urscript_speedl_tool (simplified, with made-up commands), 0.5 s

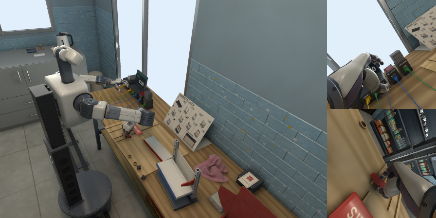R -221 1150 1281, -26 95 17, -61 -2 -79, 13, tips 15 26 124, 15 65 125, 7 44 66, -10 40 58, -21 40 53. L -301 985 1716, 60 79 11, -76 61 -24, 64, tips 15 -7 124, 24 -86 126, 6 -87 125, -10 -40 66, -22 -39 60. Base. Camera 1176, 3 57 82, 100 -6 0

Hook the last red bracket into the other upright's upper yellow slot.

right: speedl(in_tool([-0.017, -0.042, -0.172, 0.06, 0.25, 0.13]), a=5)
right: rq_move(255)
right: set_thumb([0.000, 0.000, 0.000])
right: set_index([0.000, 0.000, 0.000])
right: set_middle([0.000, 0.002, -0.003])
right: set_ring([-0.002, 0.001, -0.001])
right: set_little([0.000, 0.001, -0.002])
left: speedl(in_tool([0.000, 0.000, 0.000, 0.00, 0.00, 0.00]), a=5)
left: rq_move(84)
left: set_thumb([0.000, 0.000, 0.000])
left: set_index([0.000, 0.000, 0.000])
left: set_middle([0.000, 0.000, 0.000])
left: set_ring([0.000, 0.000, 0.000])
left: set_little([0.000, 0.000, 0.000])
set_base([0.000, 0.000, 0.000])
